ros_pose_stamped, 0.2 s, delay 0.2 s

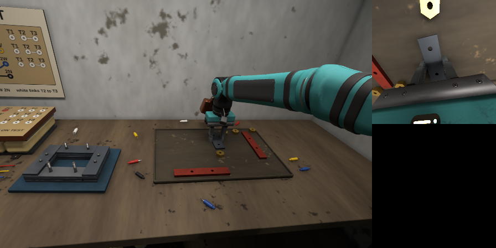R 758 323 19, 0 0 -100, -29 96 0, 40. Camera 53 405 465, 87 6 -48, 11 -99 7
pose: {position: {x: 0.7577, y: 0.3232, z: 0.0191}, orientation: {x: -0.147, y: 0.989, z: -0.001, w: 0.002}}
gripper: {position: 0.0396}

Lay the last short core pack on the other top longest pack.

pose: {position: {x: 0.7555, y: 0.3265, z: 0.0577}, orientation: {x: -0.149, y: 0.989, z: -0.002, w: 0.000}}
gripper: {position: 0.0295}
